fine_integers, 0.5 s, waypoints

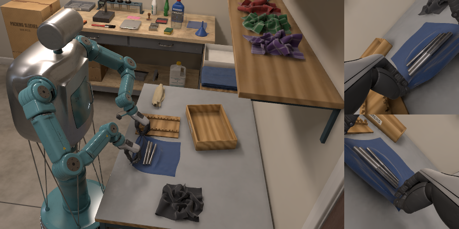R 402 -98 846, 1 0 -100, 100 7 1, 0, tips 16 38 123, 22 53 125, 4 53 124. L 408 106 851, 1 0 -100, -100 6 -1, 0, tips 13 -34 125, 17 -48 124, 4 -50 125. Base. Camera 673 -1177 1960, -7 80 -59, 99 13 6
40173,-9839,84600,21332,22976,190,0,1609,3830,12326,2159,5307,12485,359,5349,12448,40773,10579,85056,-21432,22832,-167,7,1318,-3384,12480,1726,-4813,12448,378,-4969,12466,0,0,0

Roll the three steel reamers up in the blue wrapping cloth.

40165,-9848,84603,21329,22976,187,0,1688,5079,11856,2046,4405,12125,417,5033,12318,40761,10602,85071,-21431,22830,-160,0,1714,-5352,11824,1927,-3642,11933,427,-4537,12244,1,23,0
